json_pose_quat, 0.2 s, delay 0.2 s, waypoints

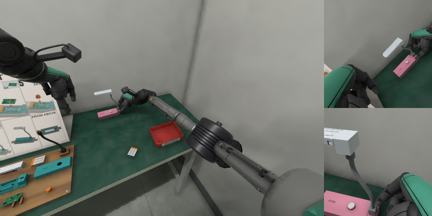R 740 30 20, 1 60 -80, 97 18 14, 8, tips 13 30 124, 16 62 125, 6 44 69, -10 40 61, -21 40 55. L 552 154 210, 0 0 -100, -100 0 0, 31, tips 15 -16 124, 15 -78 125, 6 -44 75, -10 -40 66, -21 -39 60. Base. Camera 165 -26 445, 76 -26 -60, -29 -96 5
{"right": {"position": [0.740, 0.030, 0.020], "rotation": [0.193, -0.593, -0.742, -0.247], "gripper": 0.008, "thumb": [0.013, 0.030, 0.124], "index": [0.016, 0.062, 0.125], "middle": [0.006, 0.044, 0.069], "ring": [-0.010, 0.040, 0.061], "little": [-0.021, 0.040, 0.055]}, "left": {"position": [0.552, 0.154, 0.210], "rotation": [0.000, 0.707, -0.707, 0.002], "gripper": 0.031, "thumb": [0.015, -0.016, 0.124], "index": [0.015, -0.078, 0.125], "middle": [0.006, -0.044, 0.075], "ring": [-0.010, -0.040, 0.066], "little": [-0.021, -0.039, 0.060]}, "base": [0.000, 0.000, 0.000]}

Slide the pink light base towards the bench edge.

{"right": {"position": [0.739, 0.029, 0.021], "rotation": [0.188, -0.595, -0.743, -0.245], "gripper": 0.000, "thumb": [0.022, 0.076, 0.097], "index": [0.025, 0.018, 0.097], "middle": [0.006, 0.044, 0.064], "ring": [-0.010, 0.041, 0.058], "little": [-0.021, 0.041, 0.051]}, "left": {"position": [0.555, 0.149, 0.203], "rotation": [0.000, 0.707, -0.707, 0.000], "gripper": 0.030, "thumb": [0.015, -0.015, 0.124], "middle": [0.006, -0.044, 0.074], "ring": [-0.010, -0.040, 0.067]}, "base": [0.000, 0.000, -0.001]}
